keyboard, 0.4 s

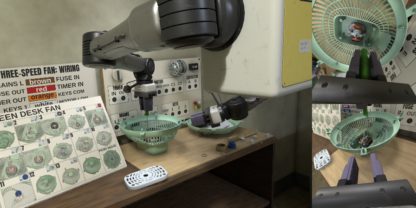R 141 288 1034, -95 26 19, 20 0 98, 30. L -56 237 1093, 0 100 0, -60 0 80, 19. Base. Camera 431, -1 20 98, 100 6 0

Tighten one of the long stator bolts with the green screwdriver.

L> a1 f1 q1 x8
